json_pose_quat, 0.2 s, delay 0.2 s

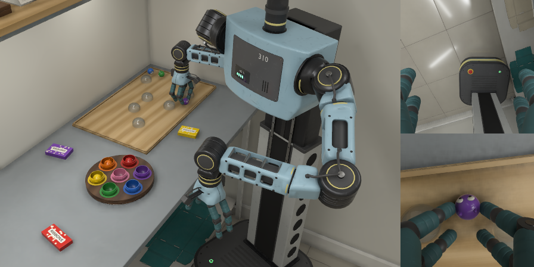R -9 -513 32, 0 0 -100, 96 26 0, 25, tips 18 -20 132, 19 21 132, -19 19 131, -19 -21 131. L 410 150 135, 0 0 -100, 0 -100 0, 112, tips 19 66 131, 19 -66 131, -19 -66 131, -19 66 131. Base. Camera 986 787 1051, -52 -61 -59, -77 64 2
{"right": {"position": [-0.009, -0.513, 0.032], "rotation": [0.001, 0.607, 0.795, 0.002], "gripper": 0.025, "thumb": [0.018, -0.020, 0.132], "index": [0.019, 0.021, 0.132], "middle": [-0.019, 0.019, 0.131], "ring": [-0.019, -0.021, 0.131]}, "left": {"position": [0.410, 0.150, 0.135], "rotation": [0.000, -1.000, 0.000, 0.001], "gripper": 0.112, "thumb": [0.019, 0.066, 0.131], "index": [0.019, -0.066, 0.131], "middle": [-0.019, -0.066, 0.131], "ring": [-0.019, 0.066, 0.131]}, "base": [0.000, 0.000, 0.000]}

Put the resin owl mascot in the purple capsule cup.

{"right": {"position": [-0.009, -0.513, 0.033], "gripper": 0.008, "thumb": [0.018, -0.013, 0.129], "index": [0.019, 0.011, 0.128], "middle": [-0.019, 0.010, 0.128], "ring": [-0.019, -0.012, 0.128]}}
